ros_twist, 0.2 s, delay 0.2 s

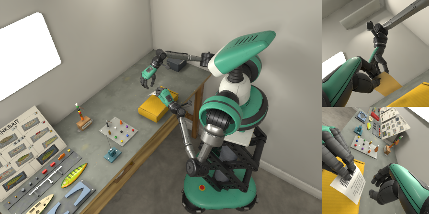R 566 -29 141, 1 2 -100, 47 88 3, 16, tips 15 32 124, 21 62 125, 4 62 125, -12 63 122, -28 65 109. L 484 0 146, 84 -35 -41, -38 16 -91, 0, tips 15 -42 124, 24 -52 125, 6 -52 125, -10 -43 56, -22 -42 51. Base. Camera -87 992 1230, 34 -59 -73, -89 -46 -4

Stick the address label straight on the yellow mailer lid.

right_twist: {linear: {x: -0.006, y: 0.008, z: -0.035}, angular: {x: 0.00, y: 0.00, z: 0.00}}
right_gripper: {position: 0.016}
right_thumb: {thumb_x: 0.000, thumb_y: 0.000, thumb_z: 0.000}
right_index: {index_x: 0.000, index_y: 0.000, index_z: 0.000}
right_middle: {middle_x: 0.000, middle_y: 0.000, middle_z: 0.000}
right_ring: {ring_x: 0.000, ring_y: 0.000, ring_z: 0.000}
right_little: {little_x: 0.000, little_y: 0.000, little_z: 0.000}
left_twist: {linear: {x: -0.005, y: -0.014, z: -0.015}, angular: {x: 0.07, y: 0.12, z: 0.37}}
left_gripper: {position: 0.000}
left_thumb: {thumb_x: 0.000, thumb_y: 0.000, thumb_z: 0.000}
left_index: {index_x: 0.000, index_y: 0.000, index_z: 0.000}
left_middle: {middle_x: 0.000, middle_y: 0.000, middle_z: 0.000}
left_ring: {ring_x: 0.000, ring_y: 0.000, ring_z: 0.000}
left_little: {little_x: 0.000, little_y: 0.000, little_z: 0.000}
cmd_vel: {linear: {x: 0.000, y: 0.000}, angular: {z: 0.00}}
